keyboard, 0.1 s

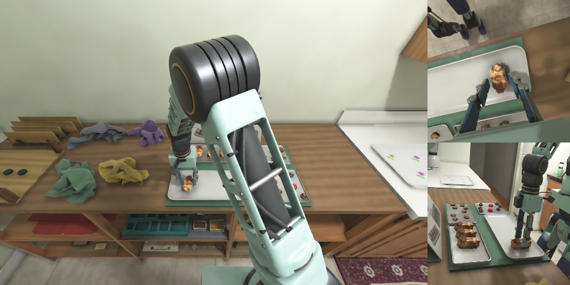R -115 625 426, 0 100 0, -100 0 0, 53. Base. Camera 1569, 0 68 73, 100 0 0

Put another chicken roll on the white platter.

> d2 r12 w14 z2
